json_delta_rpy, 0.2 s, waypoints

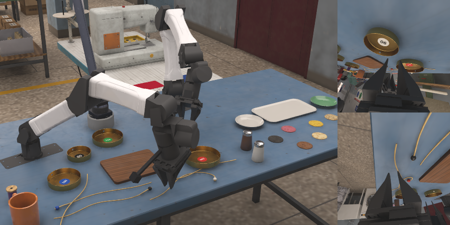R 503 -68 32, -8 34 -94, -97 -24 -1, 20. L 288 181 58, 29 -48 -83, 81 58 -5, 28. Camera 1367 -749 782, -71 56 -43, 61 79 1

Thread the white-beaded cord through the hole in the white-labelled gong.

{"right": {"position": {"x": -0.2, "y": 0.1, "z": 0.0}, "rotation": {"roll": 0.0, "pitch": -0.1, "yaw": 0.0}}, "left": {"position": {"x": 5.6, "y": -2.0, "z": 0.5}, "rotation": {"roll": -2.3, "pitch": -3.6, "yaw": -8.7}}}
